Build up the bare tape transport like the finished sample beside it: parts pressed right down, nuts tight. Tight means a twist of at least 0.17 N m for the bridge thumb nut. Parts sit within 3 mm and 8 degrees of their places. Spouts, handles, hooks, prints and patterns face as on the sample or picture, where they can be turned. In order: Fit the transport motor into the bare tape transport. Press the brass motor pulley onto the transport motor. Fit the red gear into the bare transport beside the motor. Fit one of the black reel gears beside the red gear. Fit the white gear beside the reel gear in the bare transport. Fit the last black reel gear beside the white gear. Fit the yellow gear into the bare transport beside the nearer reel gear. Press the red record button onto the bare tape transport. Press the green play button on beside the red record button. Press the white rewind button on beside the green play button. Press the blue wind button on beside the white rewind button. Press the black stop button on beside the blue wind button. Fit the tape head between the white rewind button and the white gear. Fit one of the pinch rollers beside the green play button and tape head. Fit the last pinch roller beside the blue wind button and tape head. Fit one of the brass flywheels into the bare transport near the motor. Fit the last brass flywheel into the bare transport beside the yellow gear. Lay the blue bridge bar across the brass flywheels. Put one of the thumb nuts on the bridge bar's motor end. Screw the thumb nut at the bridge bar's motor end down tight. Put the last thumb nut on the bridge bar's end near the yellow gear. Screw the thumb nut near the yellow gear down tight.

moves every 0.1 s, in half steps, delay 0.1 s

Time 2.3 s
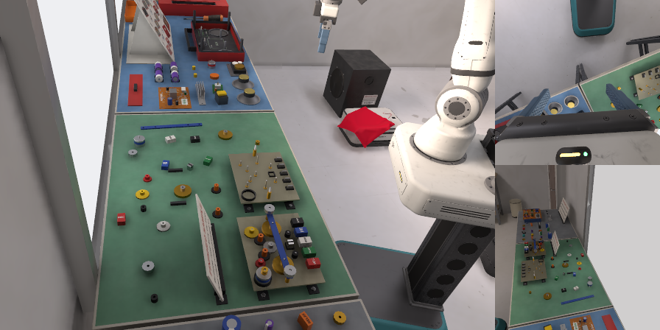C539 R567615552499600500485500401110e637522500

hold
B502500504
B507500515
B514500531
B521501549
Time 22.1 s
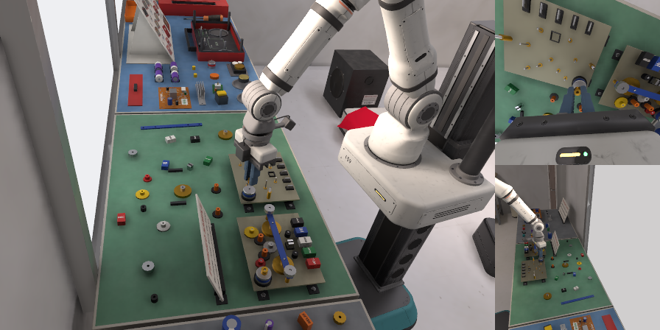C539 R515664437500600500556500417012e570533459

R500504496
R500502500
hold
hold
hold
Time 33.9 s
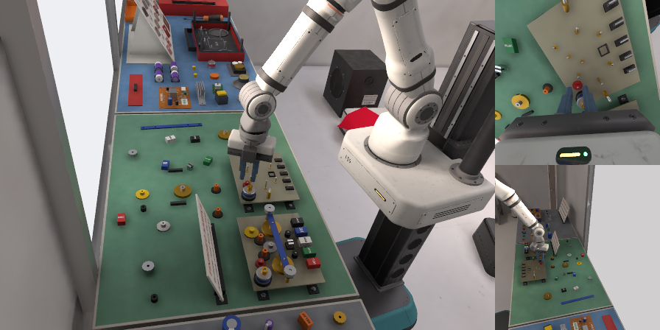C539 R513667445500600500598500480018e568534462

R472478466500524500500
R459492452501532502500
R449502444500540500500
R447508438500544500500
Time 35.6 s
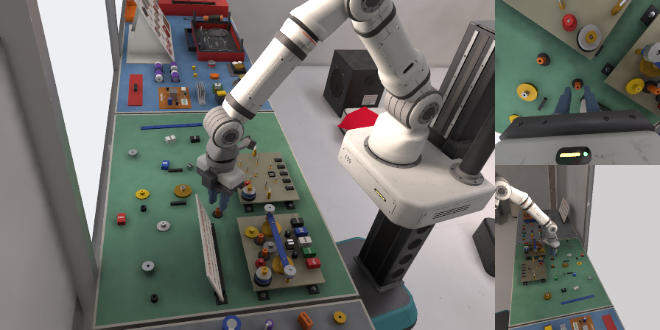C539 R495674424500600500575500434024e554548450

R502520499
R500520500
R501518502
R500514500
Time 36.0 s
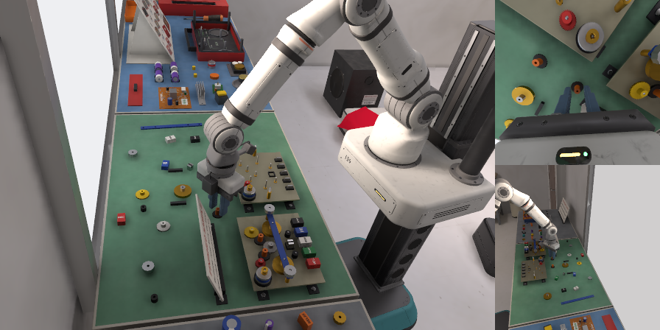C539 R496678424500600500575500434024e553550449

R500508500
hold
hold
R500498500500498500475
hold
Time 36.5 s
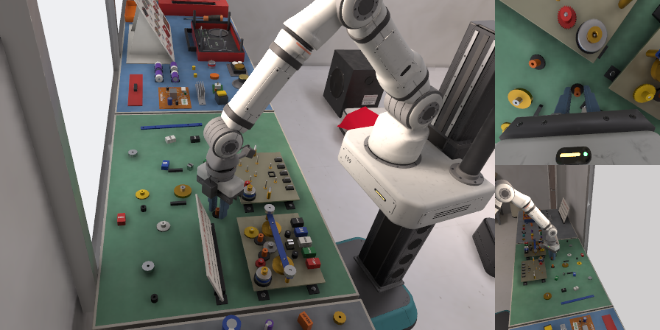C539 R496680424500600500575500434024e552551448

R500500500500500500500
hold
hold
hold
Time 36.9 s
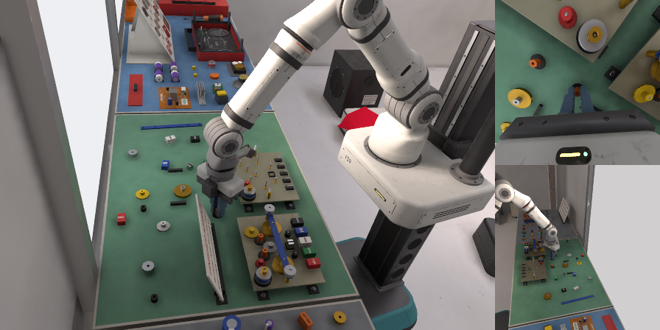C539 R496680424500600500575500434010e552551448

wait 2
R501490502
R503476503
R509460511
R519448522
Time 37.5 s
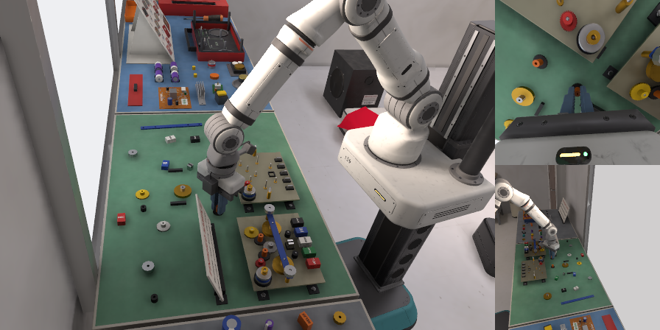C539 R496677424500600500575500434010e553549449

R532442543
R545444559
R555454572
R558468577
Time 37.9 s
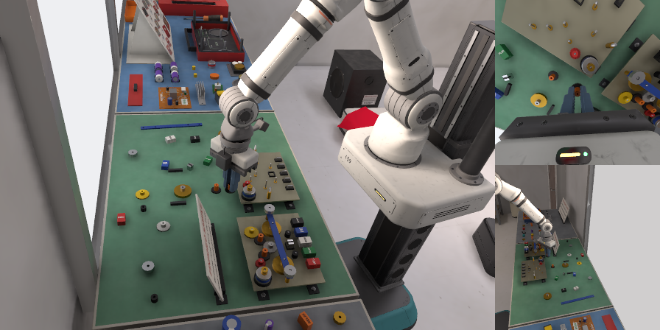C539 R502666433499600500575500434010e562539456

R553486571
R543502560
R530516539
R516524521
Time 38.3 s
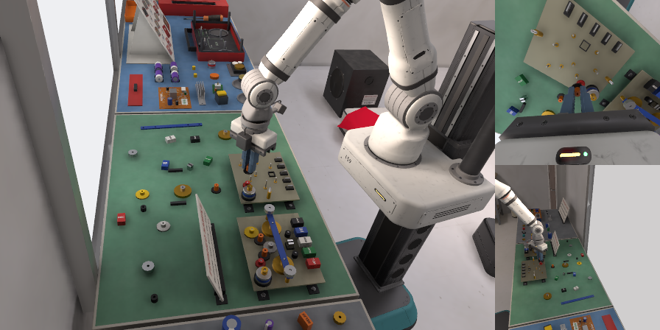C539 R514663449499600500575500434010e571532464

R506524508
R502520504
hold
hold
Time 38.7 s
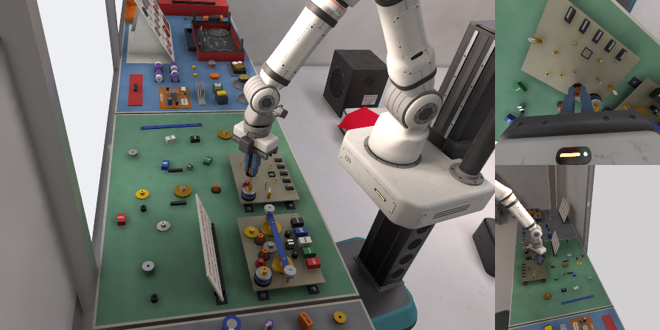C539 R516668451500600500575500434010e569533465

hold
R502502499
R502504499
R503508501
R503508501
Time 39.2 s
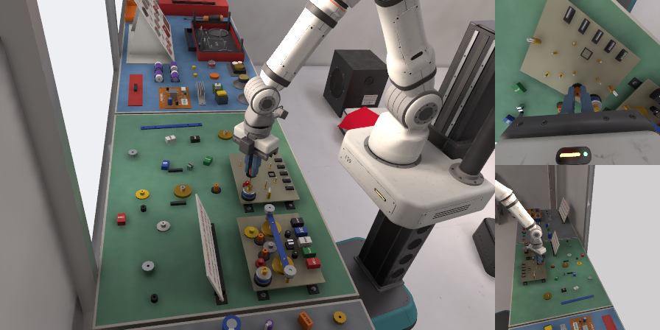C539 R516668451500600500575500434010e568533465

R500510500
R500510500
R501512502
R501510502
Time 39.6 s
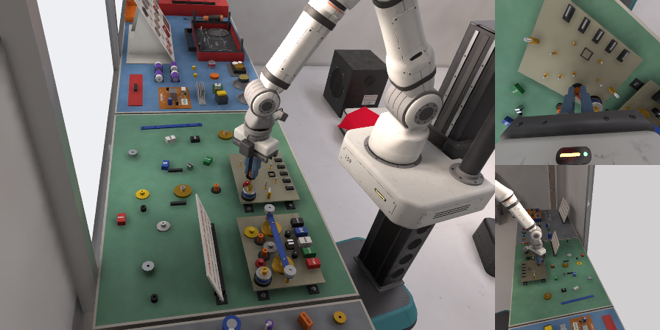C539 R516670451500600500575500434010e567534464

R500510500
R500510500
R500508500
R500508500
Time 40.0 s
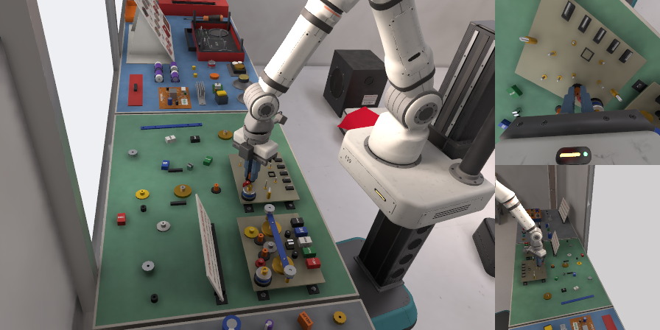C539 R516672451500600500575500434010e565535464

R500506500500500500510
R500504500500500500509
hold
hold
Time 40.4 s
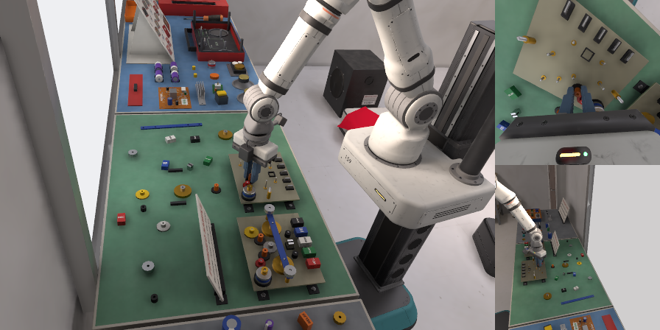C539 R516673451500600500575500434013e564536463

hold
hold
hold
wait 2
R501488502
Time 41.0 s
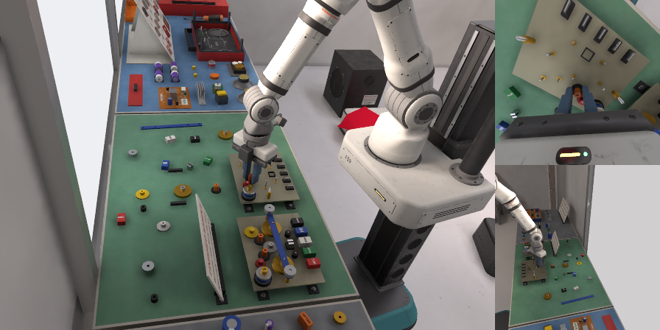C539 R516674451500600500575500434019e564536463

R500476500
R497458497500502500500
R490446491500502500506
R474438481500506500500
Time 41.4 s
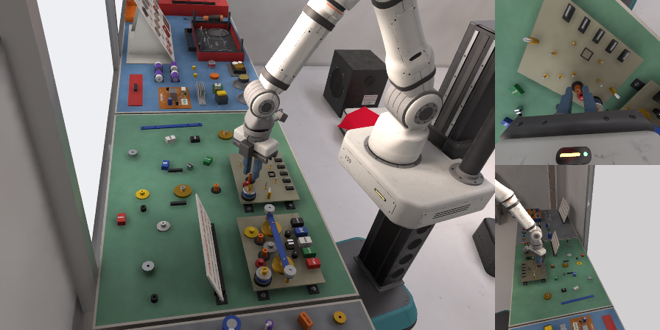C539 R516669451500600500575500434019e568534464

R457434466500510500500
R437440451500514500500
R422450440500516500500
R414468437500518500500
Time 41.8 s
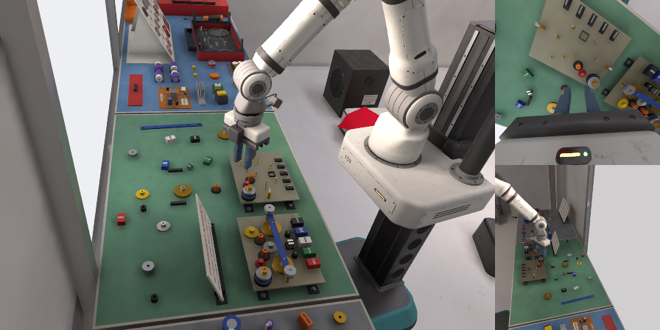C539 R507655444500600500570500429025e571532463

R413484435500518500500
R412494434500518500500
R412502434500518500500
R413514435498520501500
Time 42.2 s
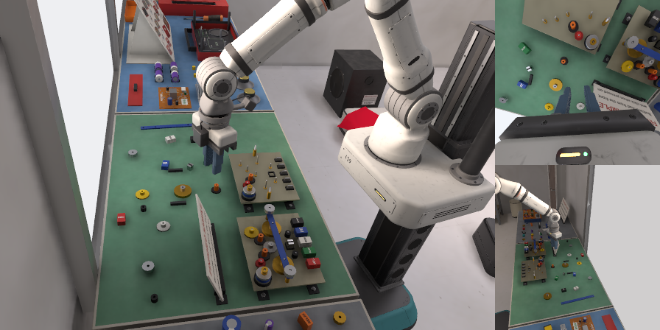C539 R490650431500600500561500421025e561540456

R416526436499518503500
R425538443499516503500
R438550453500514500500
R458558468500510500500
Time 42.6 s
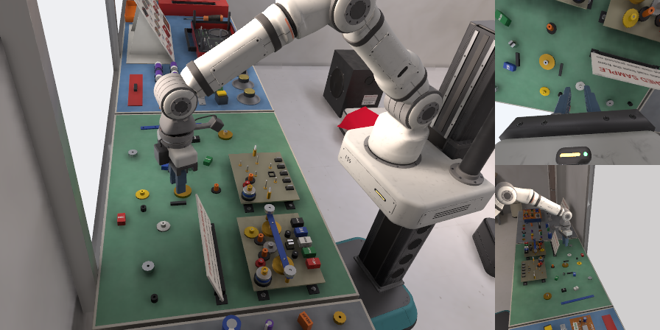C539 R470655416500600500548500412025e547555448

R476562480
R490558491499502503500
R497552499
R501538502
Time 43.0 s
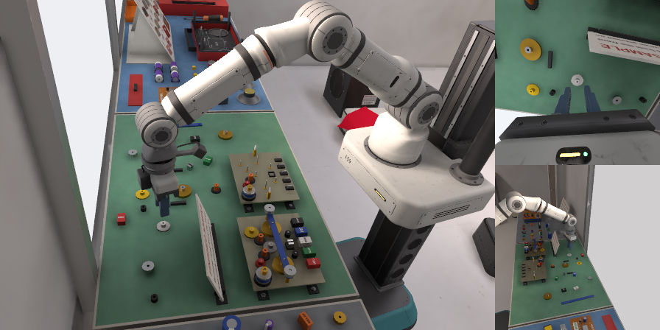C539 R464668410500600500544500410025e540568443

R501524502
R500512500
hold
hold
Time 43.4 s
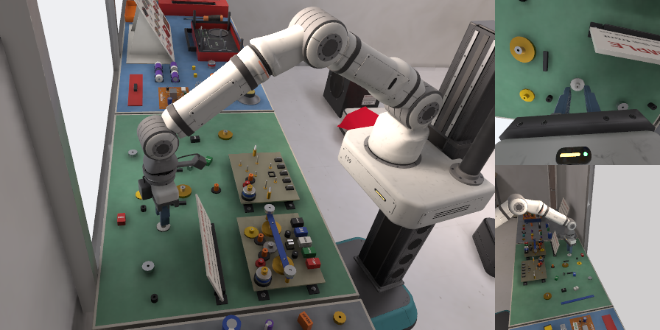C539 R464675411500600500544500410025e538570443

hold
hold
R503504501
R503510501
R501516502
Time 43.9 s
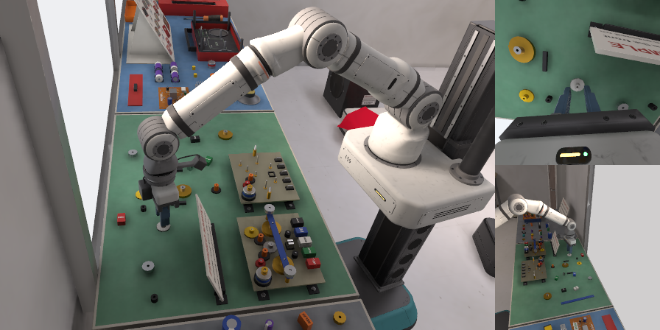C539 R464675411500600500544500410025e538570443

R501518502
R501518502
R502516499500498500500
R502512499
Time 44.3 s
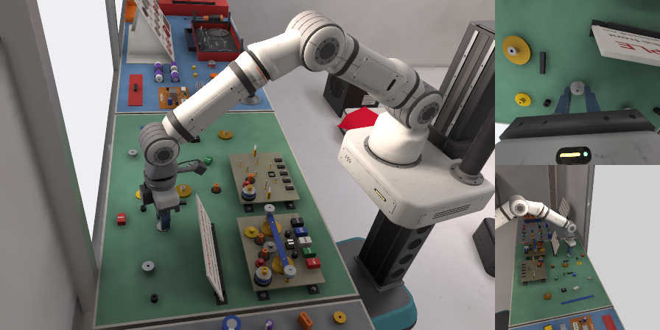C539 R464679411500600500544500410025e538572443

R500506500
hold
hold
R500500500500500500475
hold
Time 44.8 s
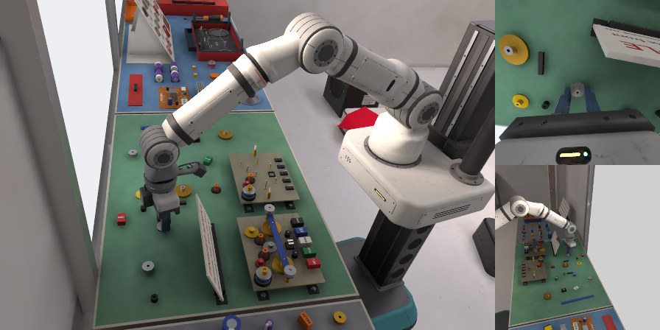C539 R464680411500600500545500410025e537573442

hold
hold
hold
hold
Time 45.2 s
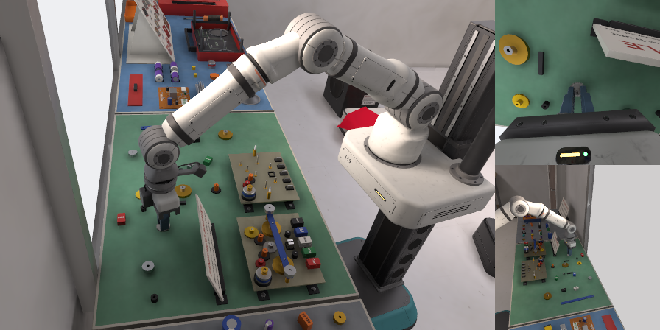C539 R464681411500600500545500410011e537573442

hold
hold
R503488501
R503474503
R510458509500502500500
